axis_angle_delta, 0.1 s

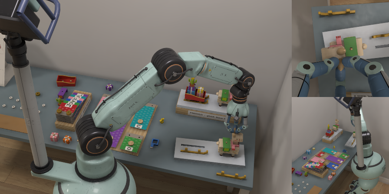R 273 -523 173, -22 -6 -97, 52 84 -17, 6, tips 0 -11 146, 10 6 146, -9 6 146. Base. Camera -800 -402 1354, 69 18 -70, 25 -97 -1

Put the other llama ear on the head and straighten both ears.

position: 0.0 -0.2 0.0; rotation: 0.36 -0.93 0.00 4.5; gripper: 1.2; thumb: 0.0 1.9 -1.1; index: -2.5 -1.4 -1.9; middle: 2.3 -1.4 -1.8
